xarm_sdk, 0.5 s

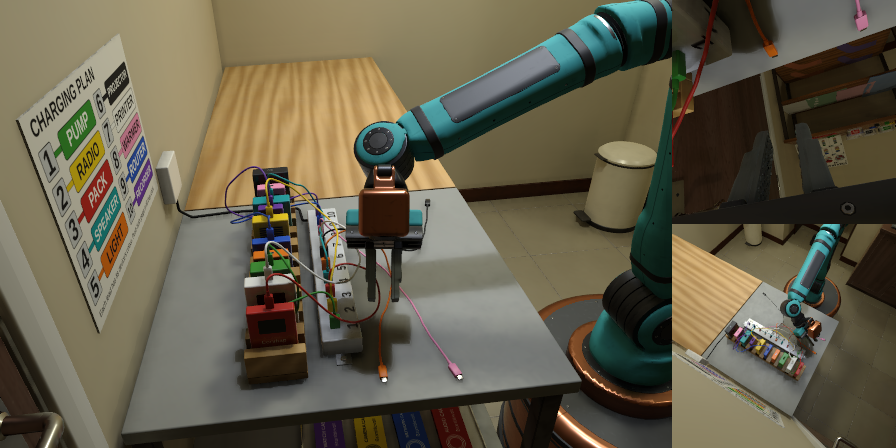R 669 205 922, 15 79 -59, -98 18 0, 22. Base. Camera 774 774 1399, -6 -85 -53, -99 10 -4
arm.set_servo_cartesian([669.0, 205.0, 922.0, 179.8, 53.9, -100.7])
arm.set_gripper_position(169)
base.move(0.0, 0.0, 0.0)

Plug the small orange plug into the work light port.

arm.set_servo_cartesian([668.8, 205.3, 849.4, 179.5, 53.8, -100.9])
base.move(-0.2, 0.1, 0.0)
